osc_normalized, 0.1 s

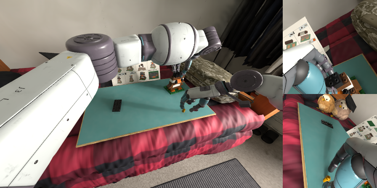R 552 -321 69, 7 10 -99, 50 86 12, 14, tips 21 34 153, 23 82 154, 9 55 93. L 777 -352 157, 2 -1 -100, -97 -23 -2, 25, tips 21 -35 153, 33 -80 154, 10 -80 154. Camera 260 -12 482, 73 -12 -67, -16 -99 0

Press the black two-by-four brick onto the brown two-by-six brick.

[0.000, -0.001, 0.000, 0.000, 0.000, 0.000, 0.75, 0.000, 0.000, 0.000, 0.000, 0.000, 0.000, 0.000, 0.000, 0.000, 0.001, -0.003, 0.020, 0.000, 0.000, 0.000, 0.83, -0.007, 0.048, 0.021, 0.004, -0.025, 0.006, 0.002, -0.026, 0.011]
